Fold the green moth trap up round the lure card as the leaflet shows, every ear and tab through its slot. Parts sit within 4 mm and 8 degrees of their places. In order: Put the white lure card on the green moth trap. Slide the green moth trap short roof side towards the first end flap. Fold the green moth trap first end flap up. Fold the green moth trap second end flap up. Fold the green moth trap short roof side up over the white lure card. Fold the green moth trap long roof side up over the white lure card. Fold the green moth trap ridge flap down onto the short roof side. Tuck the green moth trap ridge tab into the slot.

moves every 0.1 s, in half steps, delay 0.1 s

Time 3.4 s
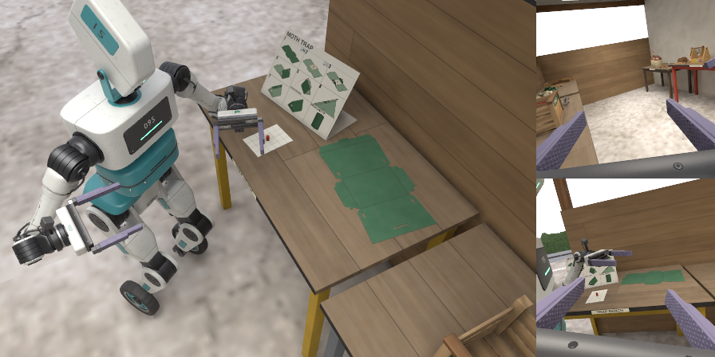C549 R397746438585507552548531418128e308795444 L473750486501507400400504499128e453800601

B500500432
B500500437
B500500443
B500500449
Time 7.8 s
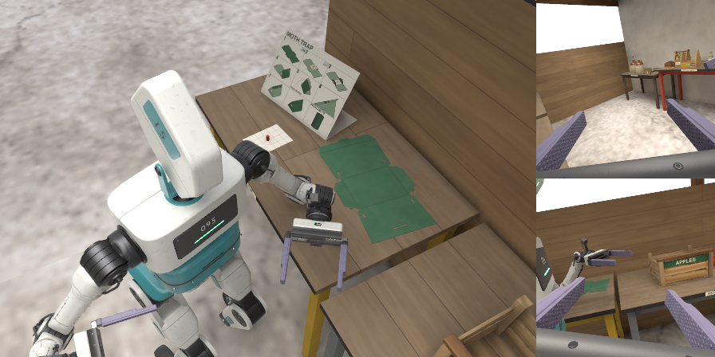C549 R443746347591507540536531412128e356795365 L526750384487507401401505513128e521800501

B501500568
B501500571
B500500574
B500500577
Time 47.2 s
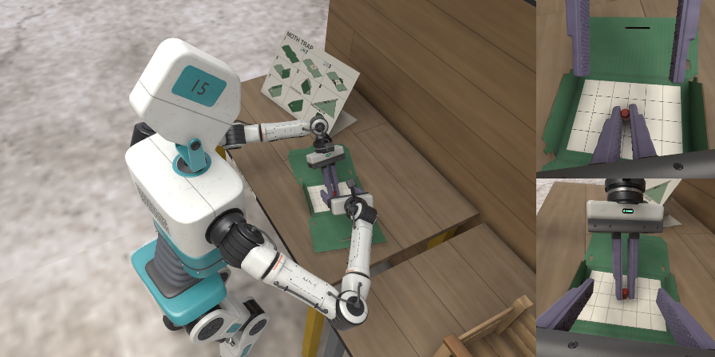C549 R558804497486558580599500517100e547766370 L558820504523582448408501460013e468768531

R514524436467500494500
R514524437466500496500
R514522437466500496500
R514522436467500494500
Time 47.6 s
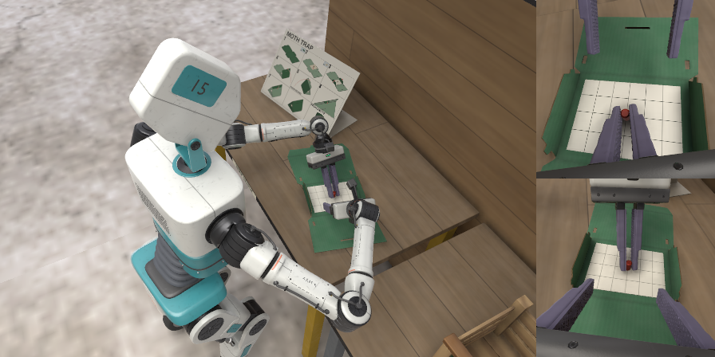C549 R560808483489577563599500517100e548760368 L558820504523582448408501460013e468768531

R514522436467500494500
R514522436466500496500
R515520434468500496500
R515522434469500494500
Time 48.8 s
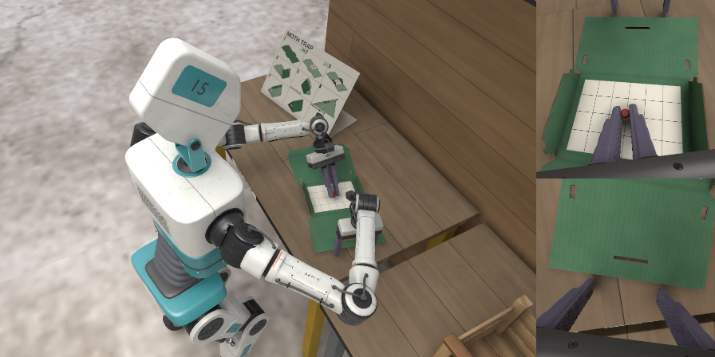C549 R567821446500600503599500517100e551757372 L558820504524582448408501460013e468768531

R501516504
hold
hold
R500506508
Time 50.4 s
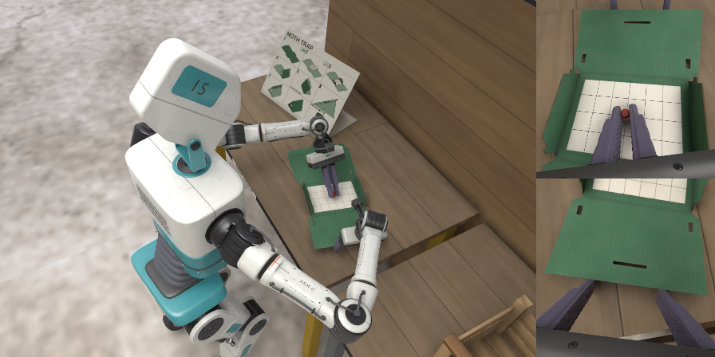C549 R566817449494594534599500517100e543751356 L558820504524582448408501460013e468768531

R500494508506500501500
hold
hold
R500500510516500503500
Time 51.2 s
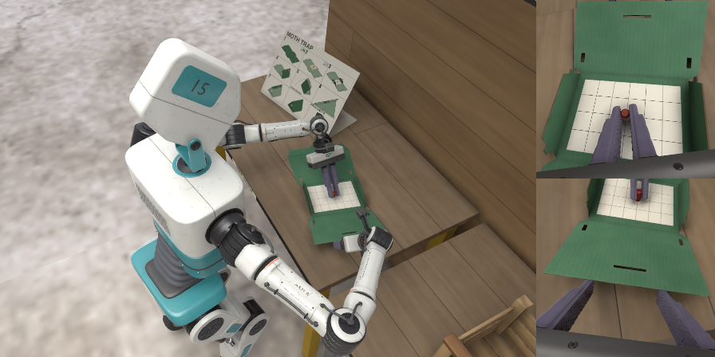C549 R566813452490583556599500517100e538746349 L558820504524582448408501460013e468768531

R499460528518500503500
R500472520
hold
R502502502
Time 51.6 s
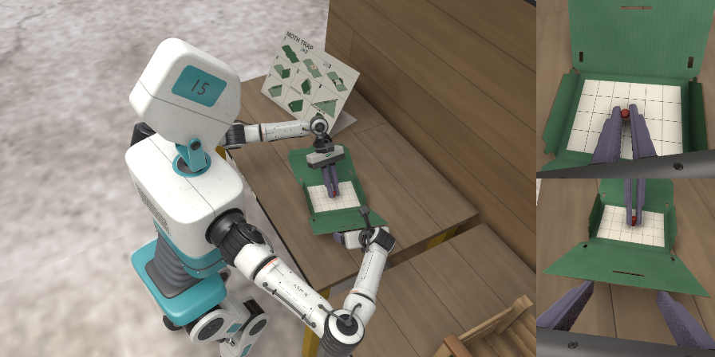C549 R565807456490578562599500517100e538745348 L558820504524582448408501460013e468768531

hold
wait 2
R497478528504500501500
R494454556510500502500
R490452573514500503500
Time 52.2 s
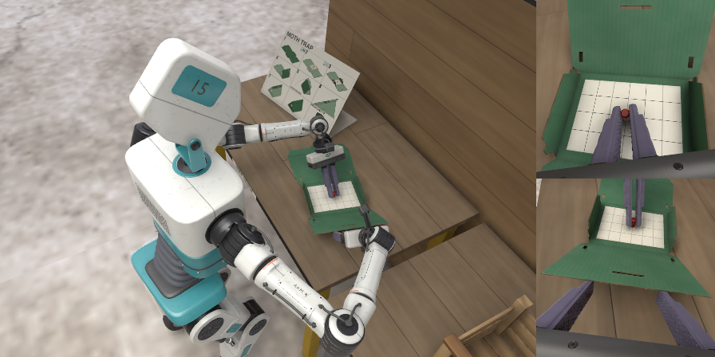C549 R564803460489576564599500517100e540747350 L558820504524582448408501460013e468768531

R489464581516500503500
R488480587520500504500e523532541
R488494587522500504500e520532543
R487510581524500504500
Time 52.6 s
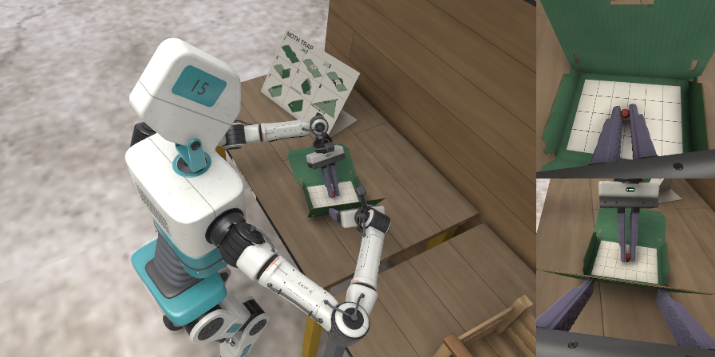C549 R562796477488567573599500517100e545754359 L558820504524582448408501460013e468768531

R489518571522500504500
R491524557514500503500
R496524544
R496520532
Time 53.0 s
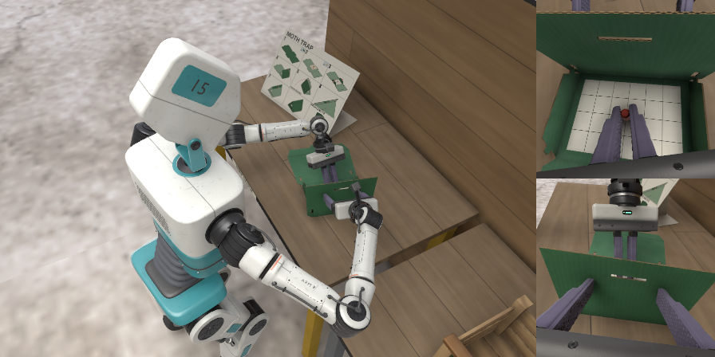C549 R559800492486557581599500517100e547761367 L558820504524582448408501460013e468768531

R498514524
R499512518
R501512516
R501512514
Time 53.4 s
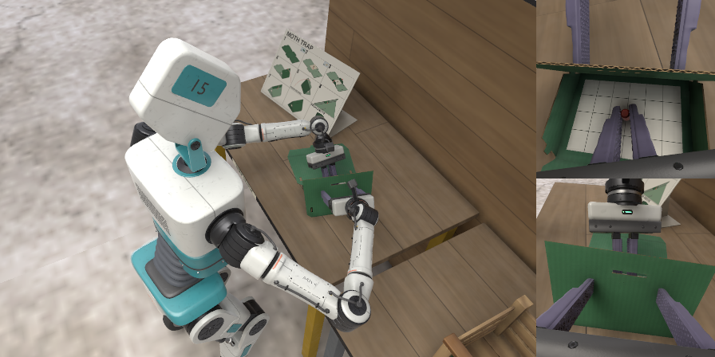C549 R558802496486557581599500517100e547764370 L558820504524582448408501460013e468768531

R502510511
R503508507
hold
R503506505
R504506503
hold
R504504503
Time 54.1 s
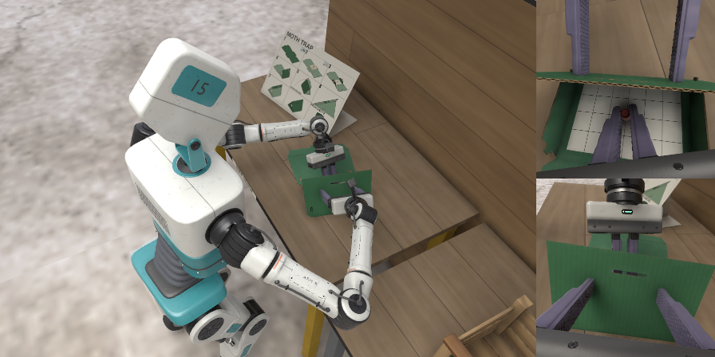C549 R558803498486557581599500517100e548764371 L558820504524582448408501460013e468768531

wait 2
L500518502
L500510502
R504504501 L500504500
L498500500
hold
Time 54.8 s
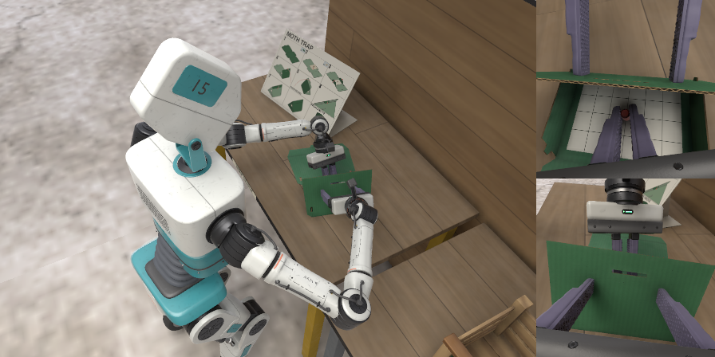C549 R558803498486557581599500517100e548764371 L558820505523583449409500459013e468768532

R500504500
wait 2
L502500500
L504500501500502500518
hold
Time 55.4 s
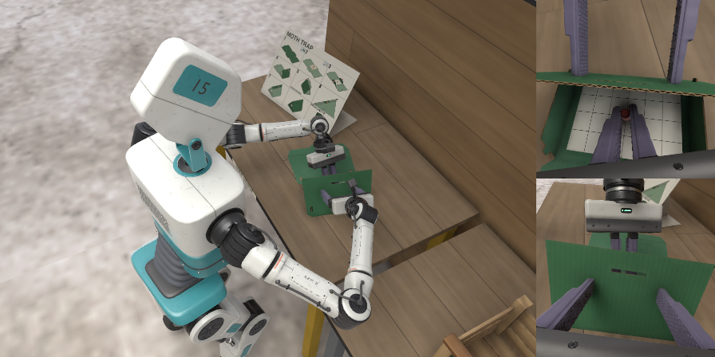C549 R558803498486557581599500517100e548764371 L558819505523583449409500460013e468767531

hold
hold
hold
hold
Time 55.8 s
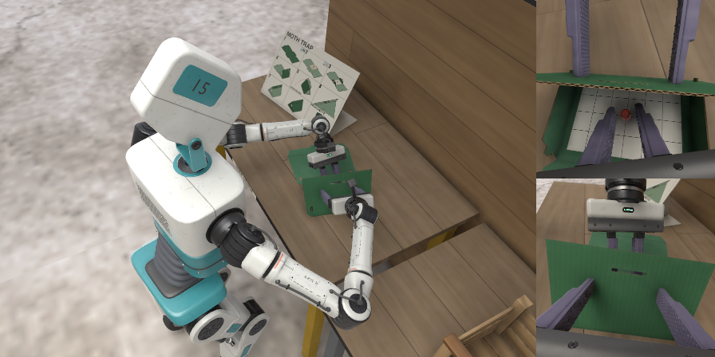C549 R558803498486557581599500517100e548764371 L558819505522583449408500460031e468767531

L500498502
L493484513
L487468526500496500500
L482470539502484502500
L481480545503474505500e465520532
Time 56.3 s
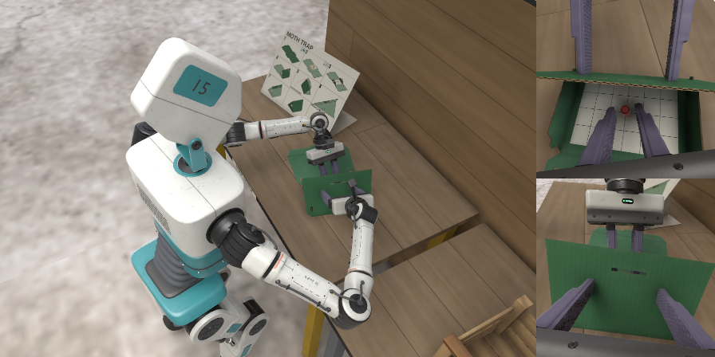C549 R558803498486557581599500517100e548764371 L556815508524583450409500458031e465768536

L481486549503468505500e462526529
L480490551503466505500
L480490553503466505500
L480490553504468503500
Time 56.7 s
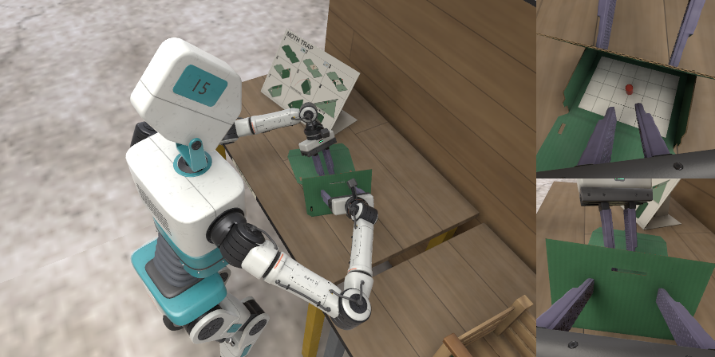C549 R558803498486557581599500517100e548764371 L552812520532586459423499437031e456772543

L482490554506468503500
L482492554505468505500
L481494556503468505500
L481498559503466505500
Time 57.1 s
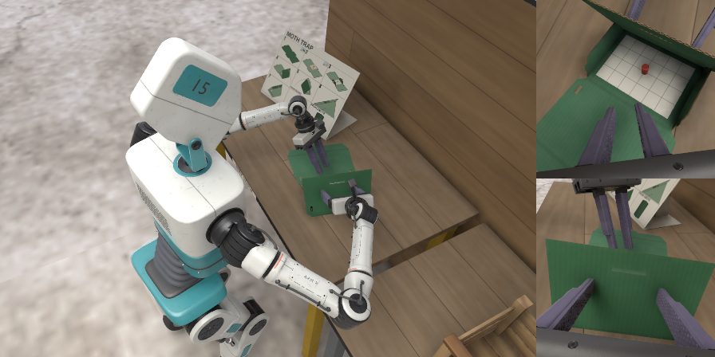C549 R558803498486557581599500517100e548764371 L548810532539588471441500419031e450773548

L480500561503466505500
L480502561503468505500
L482506564501468504500e482506509
L483510566501466506500
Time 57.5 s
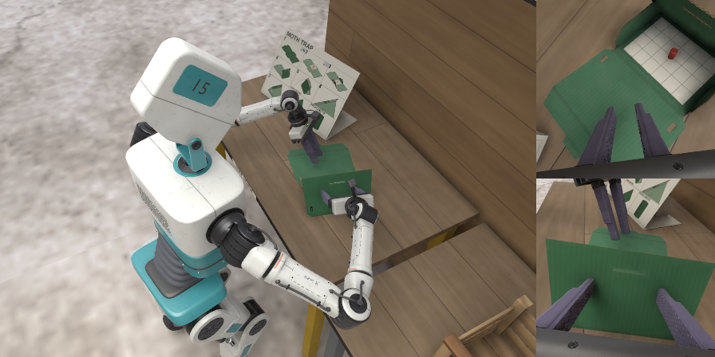C549 R558803498486557581599500517100e548764371 L544810545541589484463500407031e444774552

L483514568501466506500
L483514570501468504500
L482518572501466504500
L482518572501466504500
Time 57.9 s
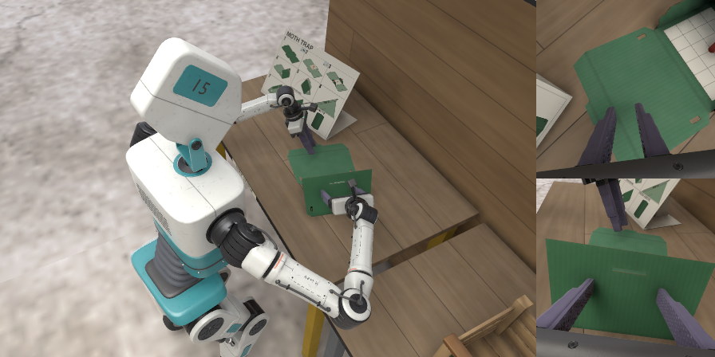C549 R558803498486557581599500517100e548764371 L540813561541591494488499401031e441774554

L483518570501466504500
L483518568501468504500
L489520549501478504500
L493520525502486502500
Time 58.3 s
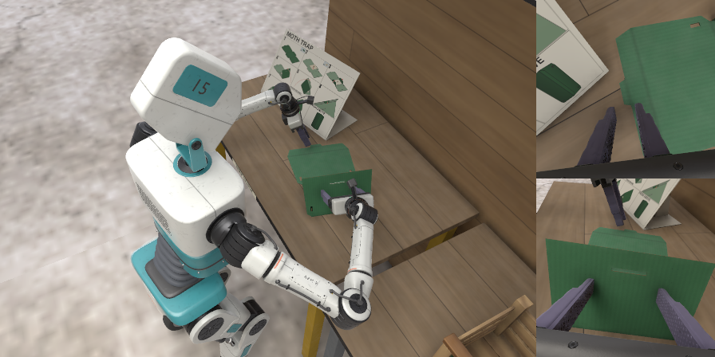C549 R558803498486557581599500517100e548764371 L536817576538593504513499401031e440773555

L499522508
L500524500
L501516496
hold
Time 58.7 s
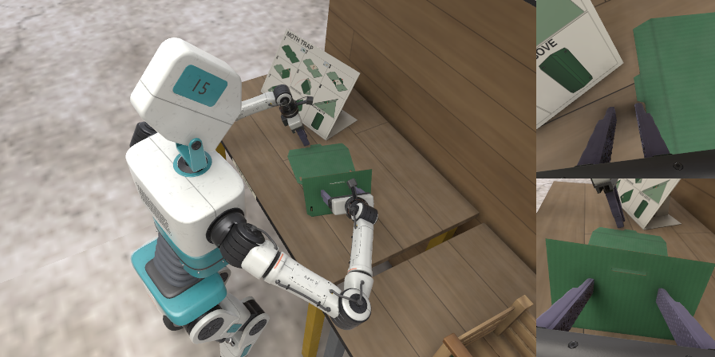C549 R558803498486557581599500517100e548764371 L536821578537593506517500401031e440774555

hold
L500504490
L501502484
L501502482
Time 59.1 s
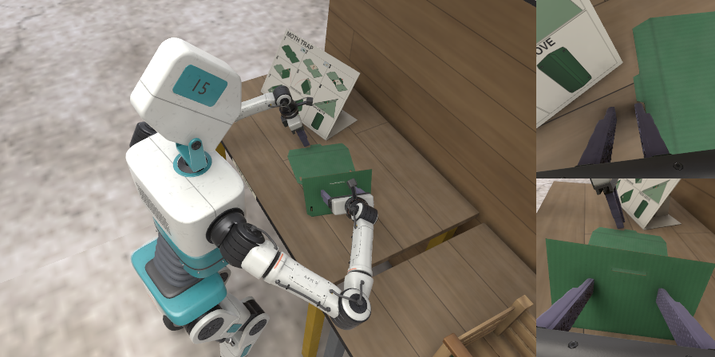C549 R558803498486557581599500517100e548764371 L536821577537593507517500401030e440775554

L503502484
L502498488494500499500
L502496490488500498500
L503490493480502496500
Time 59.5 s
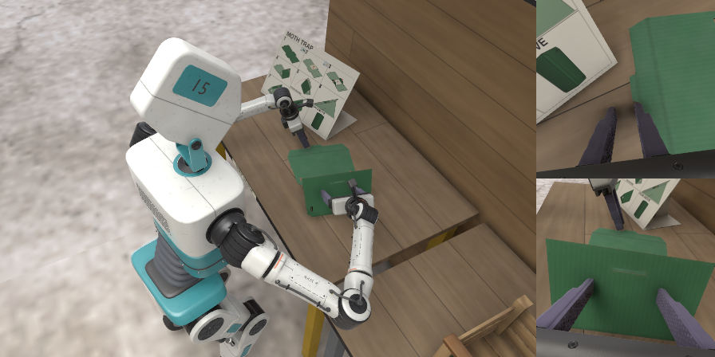C549 R559803497486557581599500517100e548764371 L536821575537593505517499402029e440775554

L503488493474502495500
L503484493471502494500
L504482491469502494500
L504476489467500494500
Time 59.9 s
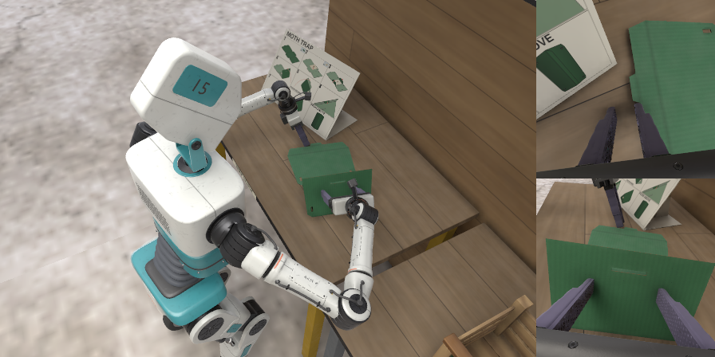C549 R559803497486557581599500517100e548764371 L536818575540591488517480403030e441772555

L505470485467500494500
L506460479471502494500
L507452473474502495500e513486496
L509448465482500497500e511494496
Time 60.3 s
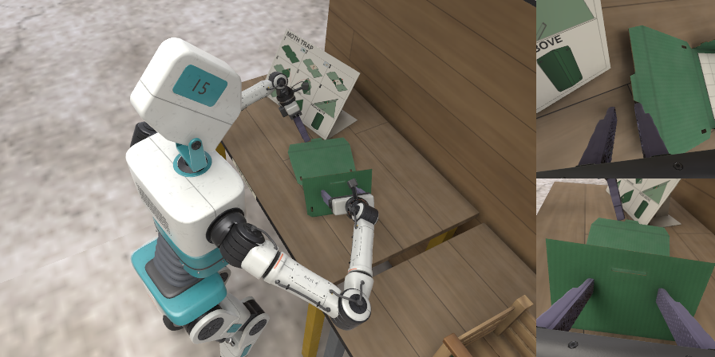C549 R559803497486557581599500517100e548764371 L536811573543585469516459410029e444768556

L509450461488500498500
L508470469492502499500
hold
hold
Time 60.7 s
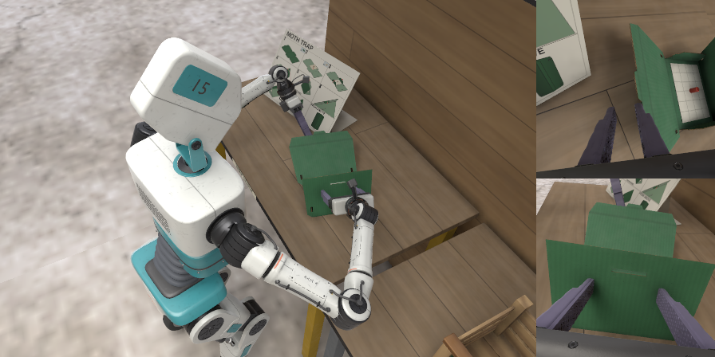C549 R558803498486557581599500517100e548764371 L538803567544582462515452414030e445767555

hold
L504472476
L509448451
L512448435
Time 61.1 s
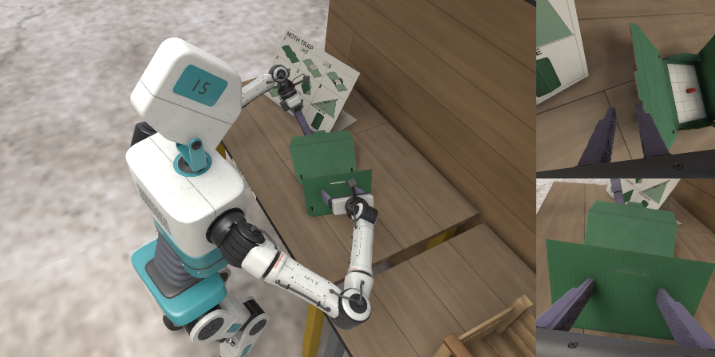C549 R558803498486557581599500517100e548764371 L538799564544581462515452414030e445767555

L513458429
L512466423506500501500
L514472417516500503500e518512481
L516480414524500504500
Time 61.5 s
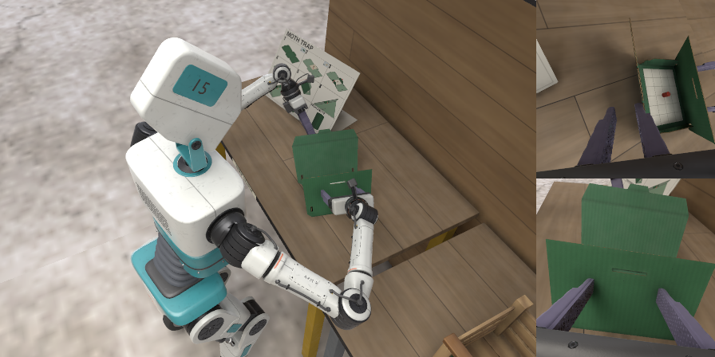C549 R558803498486557581599500517100e548764371 L541790548544583466515455412031e448769552

L516490414528502505500
L515496419529502506500
L514508423531500508500
L515510432529500506500
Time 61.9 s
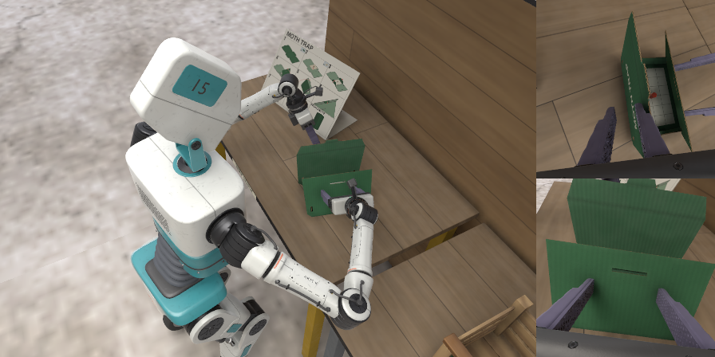C549 R558803498486557581599500517100e548764371 L544788529540590484516476404031e455768547

L511510441526500503500e530480481
L509512455522500504500e525478486
L507512465518502503500e522476490
L506512471512502502500e516482493
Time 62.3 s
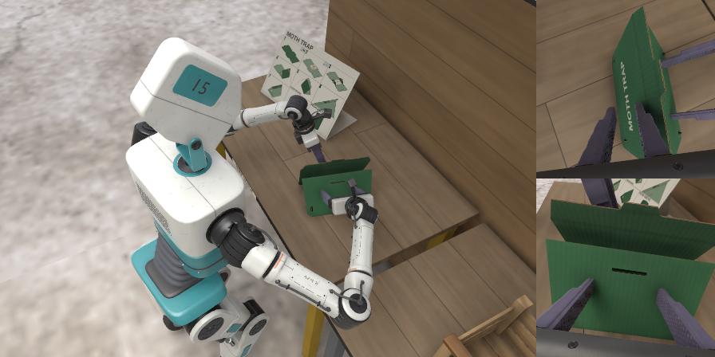C549 R558803498486557581599500517100e548764371 L546790517538593502517496402031e462763543

L503512474506500501500e509488496
L502512478
L503510482
L502508488
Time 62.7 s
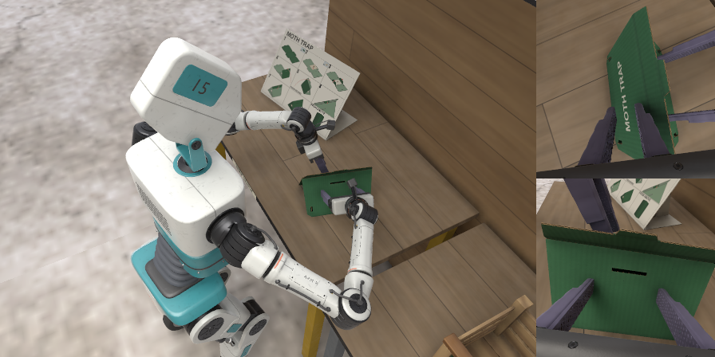C549 R558803498486558581599500517100e548764371 L547792513537592507517501402029e463762542

hold
hold
L500502500
L501496506
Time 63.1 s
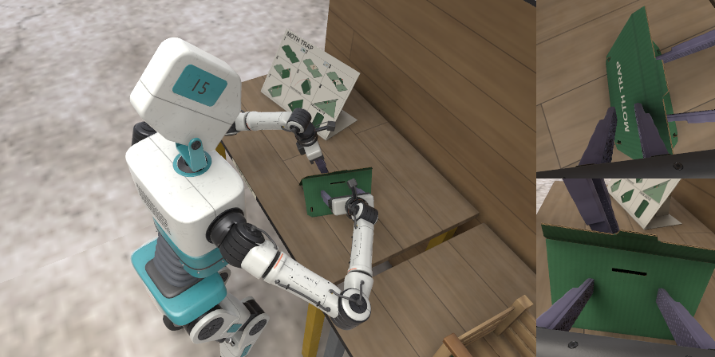C549 R558803497486558581599500517100e548764371 L547792512537593507517501402030e463762542

L514480503492502500500
L527464495486500497500
L537458487484500497500
L541460479484500497500
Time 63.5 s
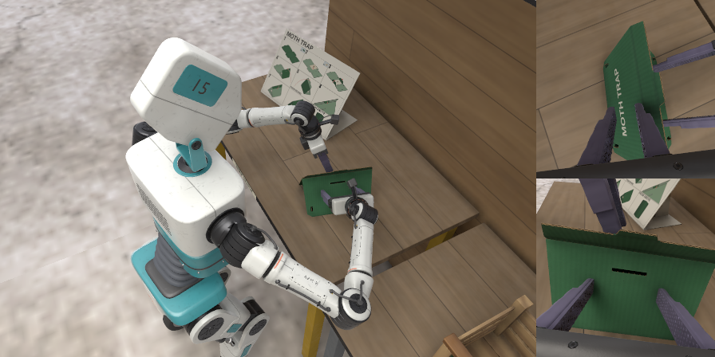C549 R558803498486557581599500517100e548764371 L552786511538593499517492402031e466758540

L535478476482500497500
L526500479483500495500
L519514483483500495500
L513520486483500495500
